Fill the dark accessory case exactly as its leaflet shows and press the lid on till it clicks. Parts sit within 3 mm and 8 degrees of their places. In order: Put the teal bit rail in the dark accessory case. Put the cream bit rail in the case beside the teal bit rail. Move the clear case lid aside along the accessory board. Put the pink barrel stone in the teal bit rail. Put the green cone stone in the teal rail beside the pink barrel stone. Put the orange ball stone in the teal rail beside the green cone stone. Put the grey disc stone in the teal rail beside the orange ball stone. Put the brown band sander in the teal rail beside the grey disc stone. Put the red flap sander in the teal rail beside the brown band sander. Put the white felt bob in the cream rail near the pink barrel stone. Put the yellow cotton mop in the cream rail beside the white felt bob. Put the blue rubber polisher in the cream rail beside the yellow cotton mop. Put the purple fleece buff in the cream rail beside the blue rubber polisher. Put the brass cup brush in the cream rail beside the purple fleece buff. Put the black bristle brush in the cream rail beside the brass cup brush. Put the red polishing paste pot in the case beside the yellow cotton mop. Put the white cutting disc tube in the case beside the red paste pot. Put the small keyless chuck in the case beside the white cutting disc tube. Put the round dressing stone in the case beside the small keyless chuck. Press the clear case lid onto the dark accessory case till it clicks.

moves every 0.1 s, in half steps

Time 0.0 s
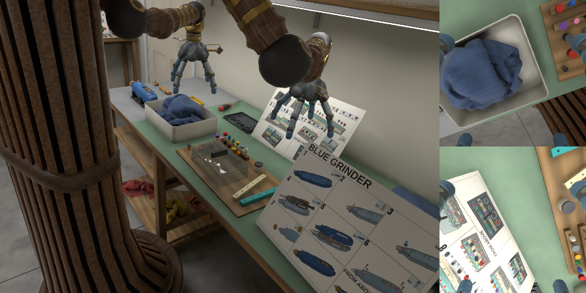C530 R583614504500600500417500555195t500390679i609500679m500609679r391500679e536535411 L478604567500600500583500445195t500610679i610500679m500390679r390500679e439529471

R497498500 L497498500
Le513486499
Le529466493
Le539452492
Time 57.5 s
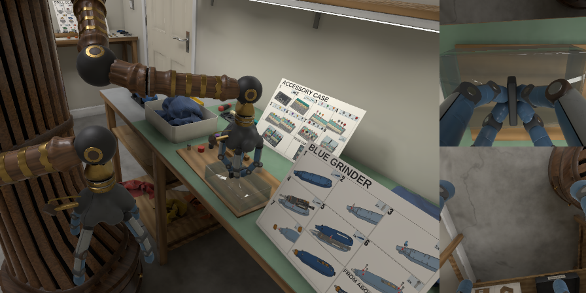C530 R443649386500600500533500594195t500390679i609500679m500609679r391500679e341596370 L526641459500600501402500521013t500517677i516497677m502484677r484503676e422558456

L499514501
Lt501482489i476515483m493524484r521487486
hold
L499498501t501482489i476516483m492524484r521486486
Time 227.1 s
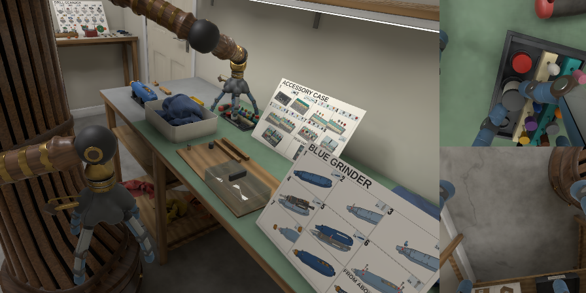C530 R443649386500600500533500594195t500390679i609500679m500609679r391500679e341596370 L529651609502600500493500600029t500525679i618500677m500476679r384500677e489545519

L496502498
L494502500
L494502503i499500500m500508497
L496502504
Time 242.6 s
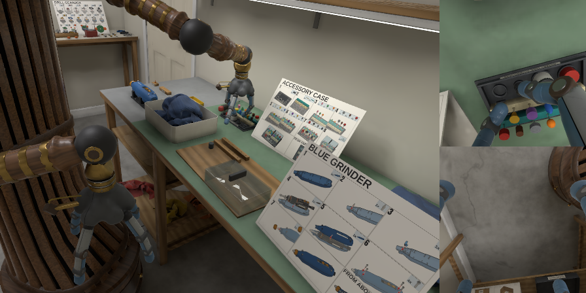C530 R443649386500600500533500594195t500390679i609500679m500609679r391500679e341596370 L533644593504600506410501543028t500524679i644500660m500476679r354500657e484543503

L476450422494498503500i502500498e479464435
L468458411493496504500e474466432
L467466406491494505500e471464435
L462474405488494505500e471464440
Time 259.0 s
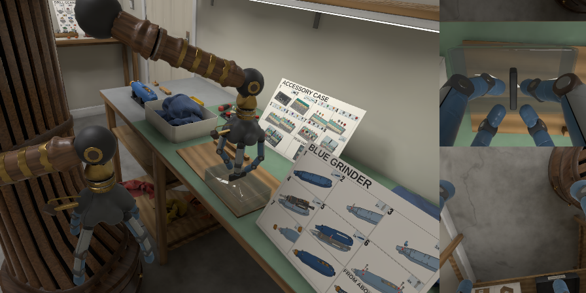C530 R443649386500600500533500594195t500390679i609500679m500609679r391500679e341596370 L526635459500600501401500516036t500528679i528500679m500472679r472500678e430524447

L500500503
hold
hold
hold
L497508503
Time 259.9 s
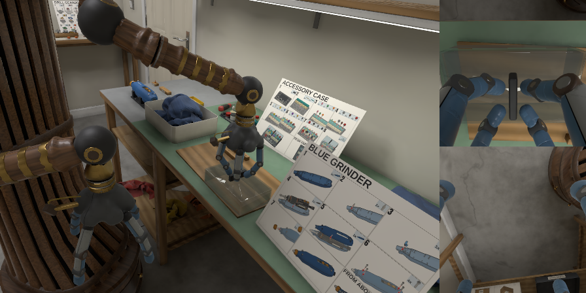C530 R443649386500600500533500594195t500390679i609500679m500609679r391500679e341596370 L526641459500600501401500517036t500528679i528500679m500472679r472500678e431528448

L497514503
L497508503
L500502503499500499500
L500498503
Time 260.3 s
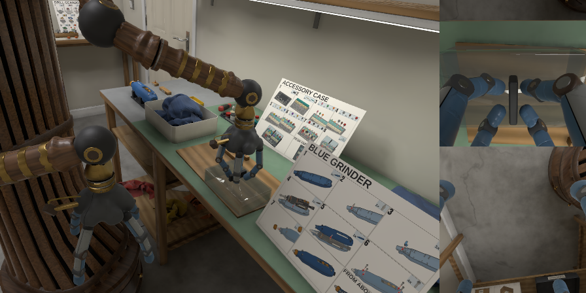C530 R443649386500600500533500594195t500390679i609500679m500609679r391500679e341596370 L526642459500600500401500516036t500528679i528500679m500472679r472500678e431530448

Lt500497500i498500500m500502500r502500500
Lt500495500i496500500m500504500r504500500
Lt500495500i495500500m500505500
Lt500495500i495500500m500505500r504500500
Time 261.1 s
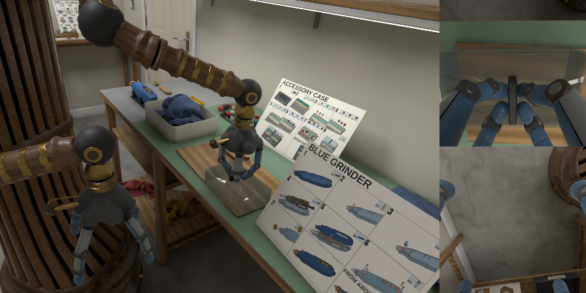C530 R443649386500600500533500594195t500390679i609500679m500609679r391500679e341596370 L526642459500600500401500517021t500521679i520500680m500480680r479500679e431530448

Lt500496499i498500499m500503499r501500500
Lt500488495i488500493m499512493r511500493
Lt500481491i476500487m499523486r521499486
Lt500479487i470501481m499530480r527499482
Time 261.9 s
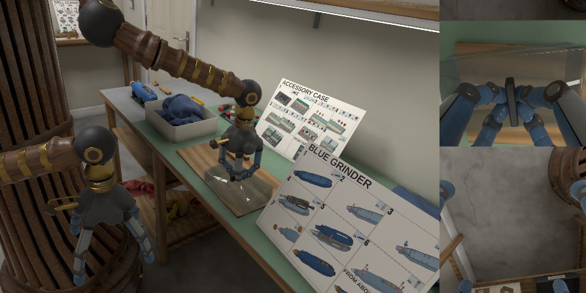C530 R443649386500600500533500594195t500390679i609500679m500609679r391500679e341596370 L526642459500600500401500516012t500515678i516495677m502484677r485504676e431530448

hold
Li475509483r520492487
hold
L498496504t500482489i475510484r520490488
Le507494502
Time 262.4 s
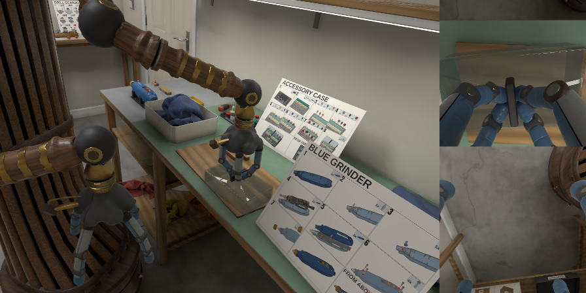C530 R443649386500600500533500594195t500390679i609500679m500609679r391500679e341596370 L526642459500600500401500516012t500515678i516496677m502484677r485503676e431530448

Li475511483r520489488
hold
hold
L501478507i474512482m496526483r519488487
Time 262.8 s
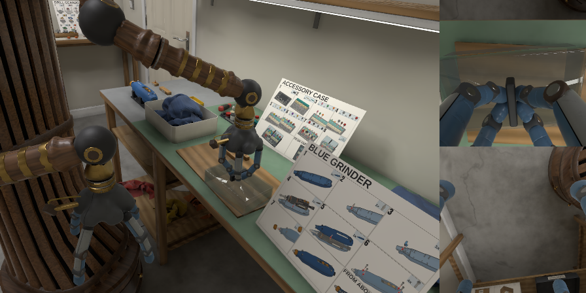C530 R443649386500600500533500594195t500390679i609500679m500609679r391500679e341596370 L526642459500600500401500516012t500515678i516496677m502484677r486503676e431529448

L506458513
L518450532t500481488i474513483m495526483r519487488
L528450552e533476510
L540452571e553478520
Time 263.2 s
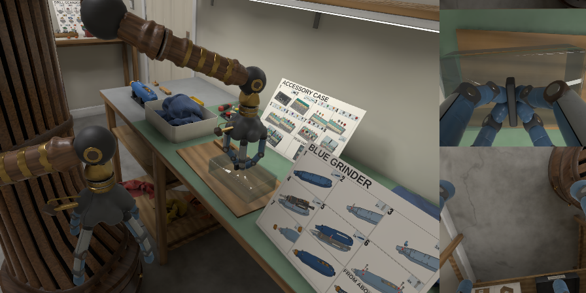C530 R443649385500600500533500594195t500390679i609500679m500609679r391500679e341596370 L530633466501600500401501516012t500515678i516496677m502484677r485503676e434524448

L547456582i474514482r518486488e558484526
L546464590500502500500e559490530
L546468593500502500500e565494536
L543470596i474515482m494526483r518485488e565494539
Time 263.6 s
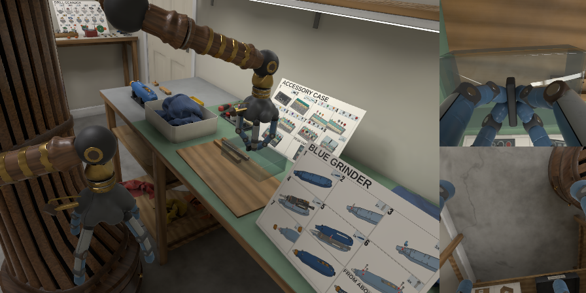C530 R443649386500600500533500594195t500390679i609500679m500609679r391500679e341596370 L541625484500600500402500517012t500515678i516496677m502484677r485502676e446520454

L540474596500502500500e560498540
L539476597e560498543
L534478601i474516482m493526483e560494546
L529478603501502499500e558498547
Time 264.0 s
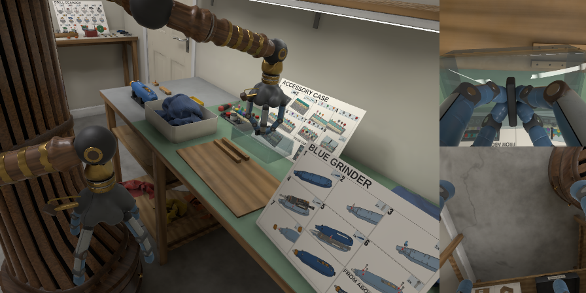C530 R443649386500600500533500594195t500390679i609500679m500609679r391500679e341596370 L549620505500600500402500518012t500515678i516496677m502484677r485502676e459519463

L523480603e553500547
L516480604500502500500t501480487i474517481e547502546
L507480607500502500500e544502546
L494484607500502500500e543496545
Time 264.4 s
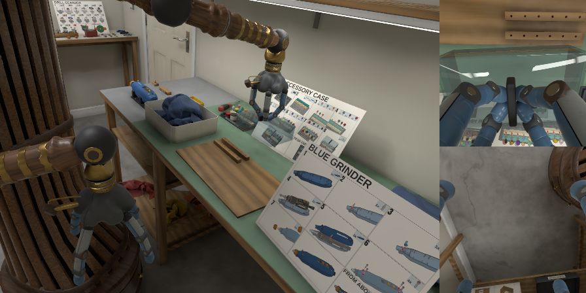C530 R443649386500600500533500594195t500390679i609500679m500609679r391500679e341596370 L553616528500600500402500520012t500515678i516497677m502484677r485502676e470518473

L485482605501504499500e535498539
L475482603e528502534
L465484602t501480487m492526482e528498534
L455488600500502500500e528496534
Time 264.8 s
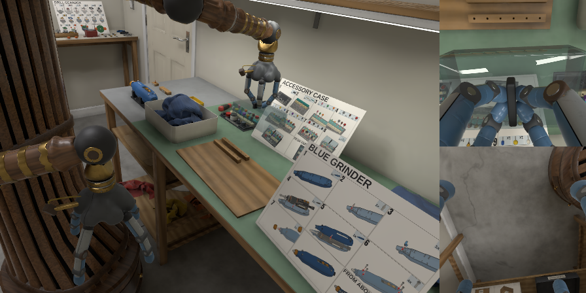C530 R443649386500600500533500594195t500390679i609500679m500609679r391500679e341596370 L549613551500600500402500522012t500515678i516497677m502484677r485502676e476517480

L450488594
L444490591500502500500
L439492590e522504534
L439494590501502501500t501480487m491526483e525506540
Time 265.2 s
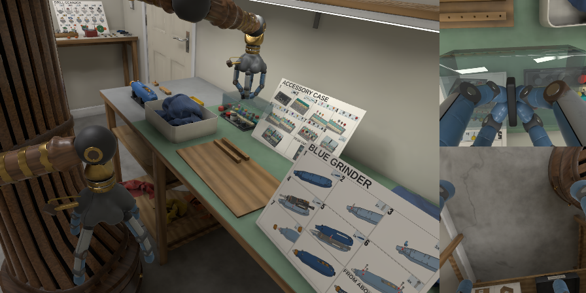C530 R443649386500600500533500594195t500390679i609500679m500609679r391500679e341596370 L539612568501600500403501524012t500515678i516497677m502484677r485502676e481517487

L441498590e526510544
L450504588500502500500e527512548
L463506587500502500500e530514557
L487512584t501479486m490526482e531516564
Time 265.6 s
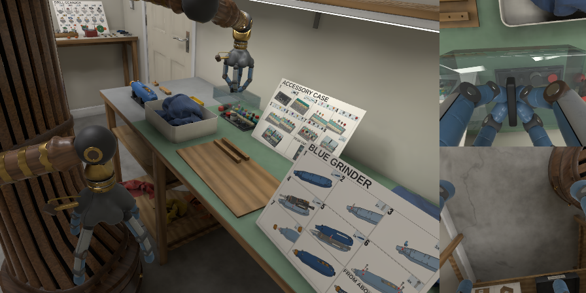C530 R443649386500600500533500594195t500390679i609500679m500609679r391500679e341596370 L526612590501600499403501525012t500515678i516497677m502484677r485502676e487518497

L510520580e532520574
L532528571e526524571
L545532559501502499500e522528569
L543534542e514528555
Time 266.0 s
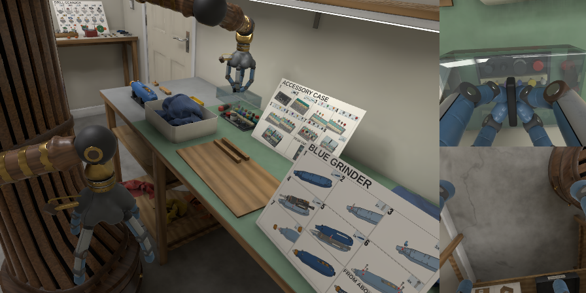C530 R443649386500600500533500594195t500390679i609500679m500609679r391500679e341596370 L533619606500600499403500526012t500515678i516496677m502483677r485502676e493523513

L535534527501500499500e509526543
L522530512e504524529
L510526505t501479486m489526482e499518511
L504514499t501479486
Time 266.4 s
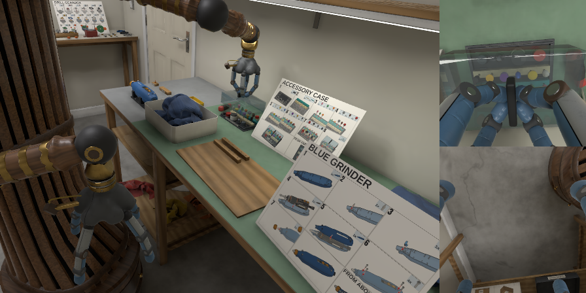C530 R443649386500600500533500594195t500390679i609500679m500609679r391500679e341596370 L538627610499600500403500526012t500515678i516496677m502483677r485502676e495528520

Lt501479486
Lt501479486
L497496500t501479486
Lt501479486m489526483
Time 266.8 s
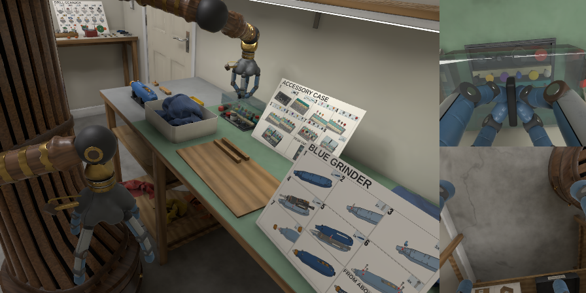C530 R443649386500600500533500594195t500390679i609500679m500609679r391500679e341596370 L539627610500600500403500526012t500515678i516496677m502483677r485502676e495528520

Lt501479486
Lt501479485
L497498497t501479485m489526482
Lt502479486
Lt502479486m488526482
Lt502479486
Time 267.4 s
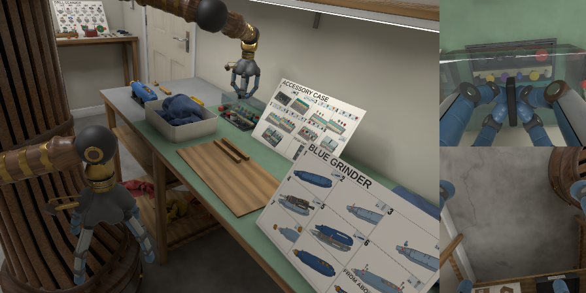C530 R443649386500600500533500594195t500390679i609500679m500609679r391500679e341596370 L538627610500600500403500526012t500515677i516496677m502483677r485502676e494528520

Lt502479486
L497502500t502479486
L496510501500498497500t502479486
L496518501500496494500t502479486
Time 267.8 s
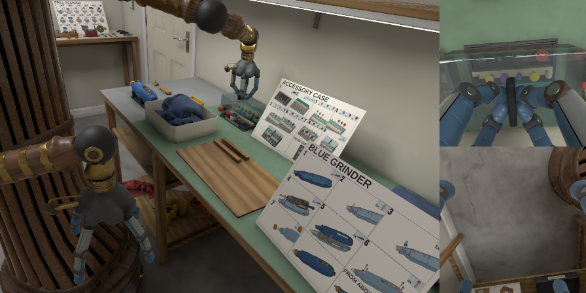C530 R443649386500600500533500594195t500390679i609500679m500609679r391500679e341596370 L538629610501600500403501525012t500515677i516496677m502483677r485502676e494529520

L497524500t502479486
L499528499t502478486
L497530500t502478486i474518482
L497530500t502478486e497516506
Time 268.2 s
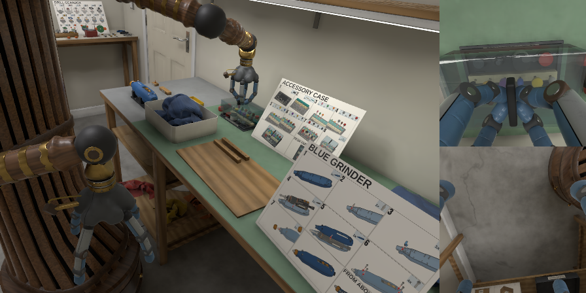C530 R443649386500600500533500594195t500390679i609500679m500609679r391500679e341596370 L538635610502600500403502524012t500515677i516496677m502483677r485502676e493533520

L497528500t502478485e498512507
L497522500t502478485
L497518500t502478485m487526482
L500514500t502478485
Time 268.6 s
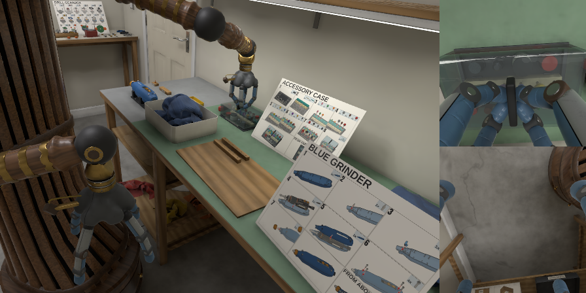C530 R443649386500600500533500594195t500390679i609500679m500609679r391500679e341596370 L538642609502600500403502524012t500515677i516496677m501483677r485502676e493536522

L499512501t502478485
L496506501t502478485
L497500500t502478485
Lt502478485
Lt502478485
Lt502478485i475518482
L497504500t502478485
L497508500t502478485
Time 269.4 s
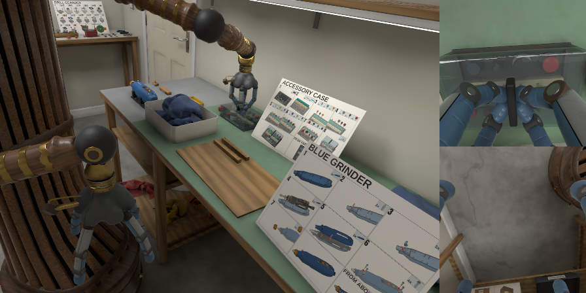C530 R443649386500600500533500594195t500390679i609500679m500609679r391500679e341596370 L538643610502600500403502524012t500515677i516496677m501483677r485502676e493537522

L497512500t502478485
L497518500t502478485
L499524501t502478485
L499528501t500483490i475504484m498526483r522498485
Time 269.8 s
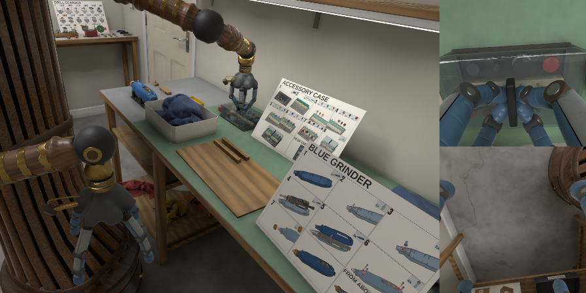C530 R443649386500600500533500594195t500390679i609500679m500609679r391500679e341596370 L538643610503600501403502524012t500515677i516496677m502483677r485502676e493538522

L497532500
L497532500
L497534500
hold
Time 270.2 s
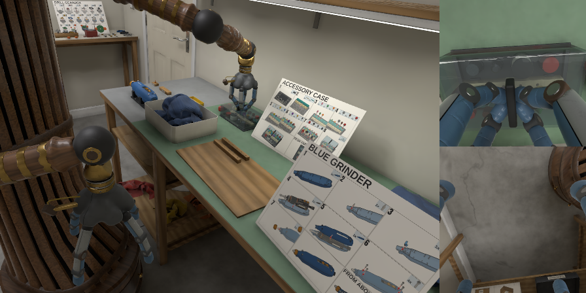C530 R443649385500600500533500594195t500390679i609500679m500609679r391500679e341596370 L538644610502600501403502525011t500514677i515494676m503483677r487503675e492538523

L499528499e500510506
L499518499e500502500
L497510500e499500496
L497500500e499496493
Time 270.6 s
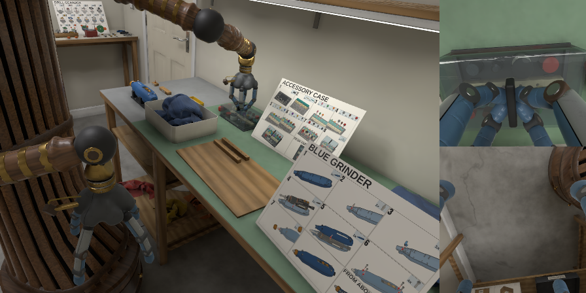C530 R443649386500600500533500594195t500390679i609500679m500609679r391500679e341596370 L538644610502600500403502525011t500514677i515495676m503483677r487503675e493537523

L497494500
L497490500
L497488500
hold
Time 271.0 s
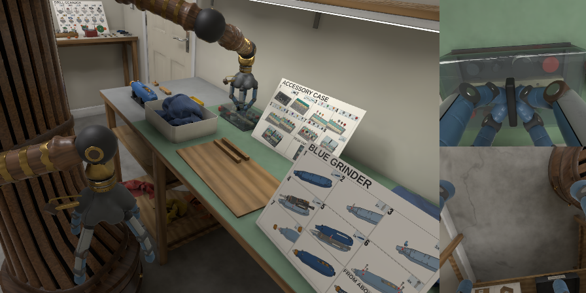C530 R443649386500600500533500594195t500390679i609500679m500609679r391500679e341596370 L538643610502600500403502525012t500515677i516495677m503483677r487504675e493537522

hold
Lt500482489r520496487
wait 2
L499492499
L499496499t500487492i481504488m498520488r515497491
Lt500495497i493501496m499507496r505499497
Lt500501500i501500500m500499500r499500500
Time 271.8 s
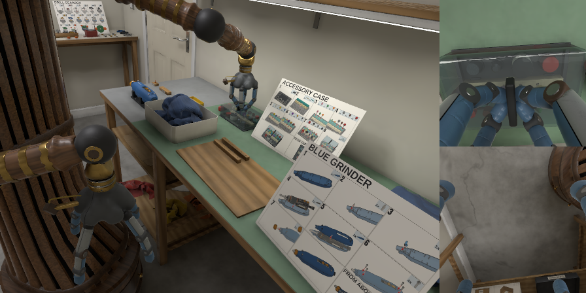C530 R443649386500600500533500594195t500390679i609500679m500609679r391500679e341596370 L538643610502600500403502525012t500515677i516495677m503483677r487504675e493537522

Lt500501500i501500500m500499500r499500500
Lt500501500i501500500m500499500r498499500
Lt500502499i502500499m499498499r498499499
Lt500507500i506502500m499494500r493498501
Lt500514500i512504501m498488501r484497502
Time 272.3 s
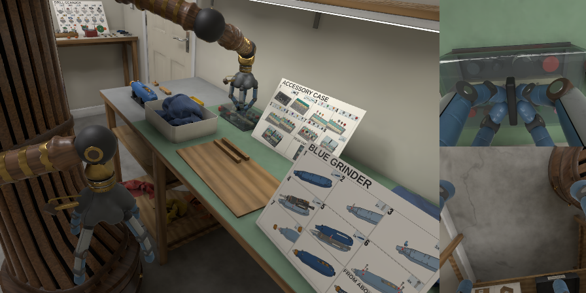C530 R443649386500600500533500594195t500390679i609500679m500609679r391500679e341596370 L538643610502600500403502525021t500520678i520495677m503480677r483504675e493537522

Li510504502m498490501r484496503
Lt500506501i507503501r491497502
L496496501i503502501m499497501
L496478501
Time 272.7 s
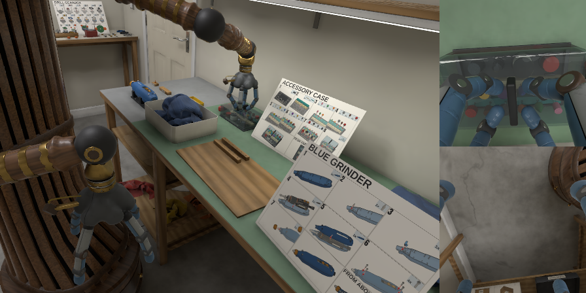C530 R443649386500600500533500594195t500390679i609500679m500609679r391500679e341596370 L538643609502600500403502524041t500531679i529499678m501470678r469500678e493537522

L497458500t500503500i504501500m499496500r497500501
L492442494t500509500i510501500m499491500r491500501e504468483
L479432486t500514500i515500500m499486500r486500501e502458469
L460426471t500515500i516500500m500484500r484500500e494458449
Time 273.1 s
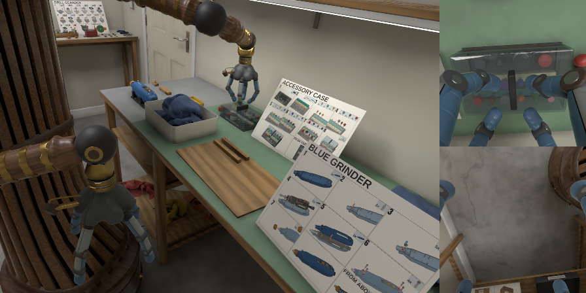C530 R443649386500600500533500594195t500390679i609500679m500609679r391500679e341596370 L536631608503600500403503525058t500539679i538500679m500462679r462500679e493530517

L441428459e488462438
L434440454e481470434
L433452455t500502500e479472438
L440464460
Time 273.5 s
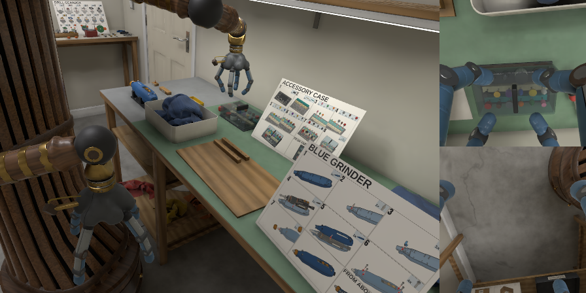C530 R443649386500600500533500594195t500390679i609500679m500609679r391500679e341596370 L525619600503600501403503524079t500549679i549500679m500451679r451500679e489522503

L451474466
L462482475
L470486481
L483492491
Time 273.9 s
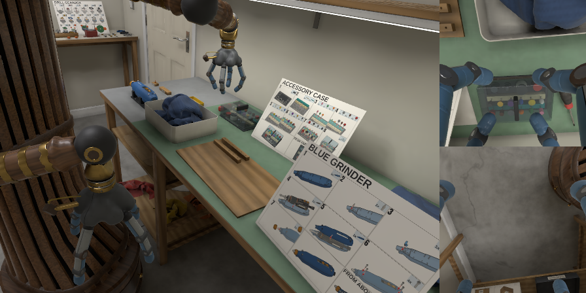C530 R443649386500600500533500594195t500390679i609500679m500609679r391500679e341596370 L514613592503600501403503525080t500550679i549500679m500450679r450500679e486519495

hold
hold
hold
hold
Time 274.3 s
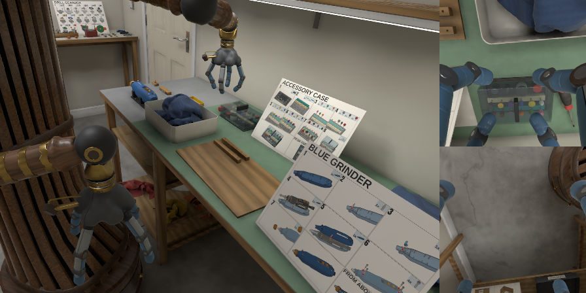C530 R443649386500600500533500594195t500390679i609500679m500609679r391500679e341596370 L514613592503600500403502525080t500550679i549500679m500450679r450500679e486519494

hold
L497500503
hold
hold
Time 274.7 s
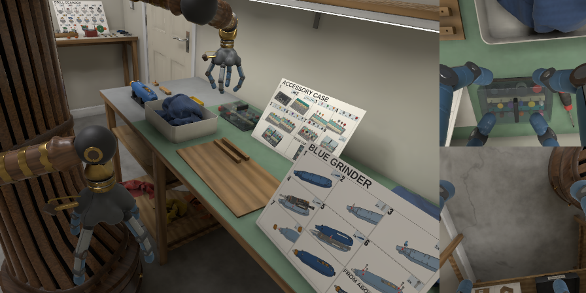C530 R443649386500600500533500594195t500390679i609500679m500609679r391500679e341596370 L514613592502600500403502524080t500550679i549500679m500450679r450500679e486519495

L499500501
hold
hold
hold
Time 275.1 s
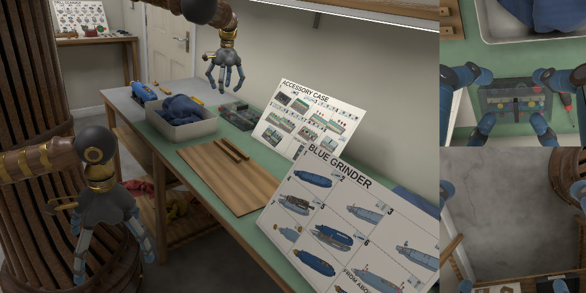C530 R443649386500600500533500594195t500390679i609500679m500609679r391500679e341596370 L514613592502600500403502524080t500550679i549500679m500450679r450500679e486519495

done
